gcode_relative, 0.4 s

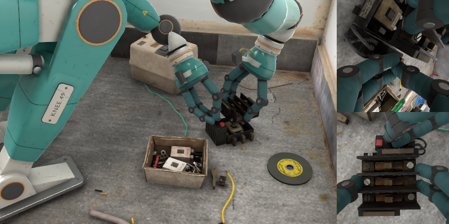R 493 -204 86, -40 6 -91, 16 99 0, 61, tips 0 -44 145, 12 34 146, -12 35 146. L 431 -187 71, 8 -71 -70, 31 -65 70, 0, tips 0 7 144, 12 0 144, -12 -2 146. Camera -85 -719 651, 46 64 -61, 81 -59 0

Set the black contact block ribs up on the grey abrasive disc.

T1 G91 G1 X1.9 Y-23.3 Z36.3 A-0.2 B0.4 C15.6 S46.1
T2 G91 G1 X-0.1 Y0.0 Z-0.5
T2 M100 (index) 0.0 -1.8 -0.4
